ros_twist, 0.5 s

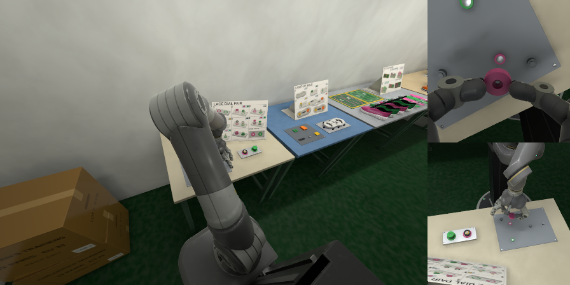R 491 -189 84, 0 0 -100, -72 -69 0, 25, tips 0 -26 158, 30 95 176, 0 22 160, -30 104 172. Camera 10 114 777, 62 -37 -70, -52 -86 0

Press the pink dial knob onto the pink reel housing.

twist: {linear: {x: -0.013, y: -0.242, z: 0.011}, angular: {x: 0.00, y: 0.00, z: 0.00}}
gripper: {position: 0.010}
thumb: {thumb_x: 0.000, thumb_y: 0.000, thumb_z: 0.000}
index: {index_x: 0.000, index_y: 0.000, index_z: 0.000}
middle: {middle_x: 0.000, middle_y: 0.000, middle_z: 0.000}
ring: {ring_x: 0.000, ring_y: -0.017, ring_z: 0.007}
